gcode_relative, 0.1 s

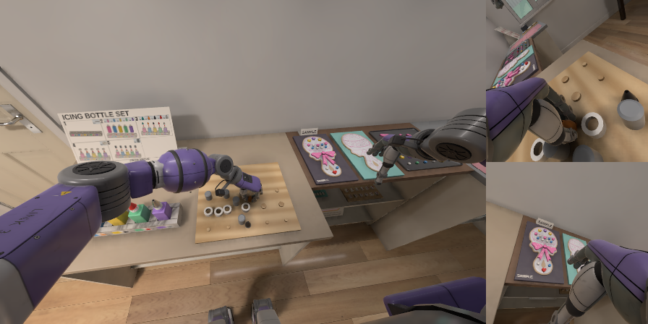R 332 -450 1062, 0 0 -100, 88 -48 0, 96, tips 15 -12 123, 21 106 124, 4 106 125, -13 107 122. L 400 -91 844, 0 0 -100, 10 99 0, 13, tips 15 -32 125, 24 -58 127, 6 -61 126, -10 -40 66. Base. Camera 84 -12 1429, 65 -10 -75, -15 -99 0

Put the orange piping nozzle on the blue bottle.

T2 G91 G1 X0.0 Y0.0 Z0.0 A0.0 B0.0 C0.0 S0.0
T2 M100 (thumb) 0.9 -5.3 -2.4
T2 M100 (index) -0.8 1.3 -0.7
T2 M100 (middle) 0.0 1.9 -0.7
T2 M100 (ring) 0.0 0.1 -1.2
